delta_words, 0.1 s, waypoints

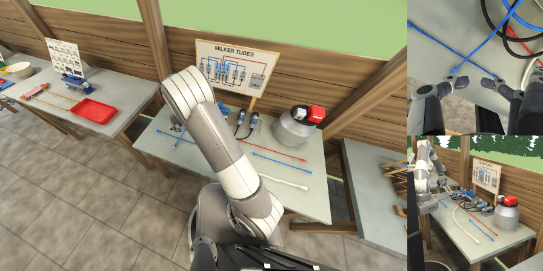R -135 737 538, 5 100 0, 99 -5 16, 22, tips 0 -24 158, 30 123 159, 0 21 160, -30 124 157. Base. Head 2 56. Camera 863, 0 83 56, 100 0 0

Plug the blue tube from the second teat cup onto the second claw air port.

R left 22 down 76 near 48 cw 21 tipright 1 open 1t500500500i500503497m500500499r500499501 B500500500 E500496
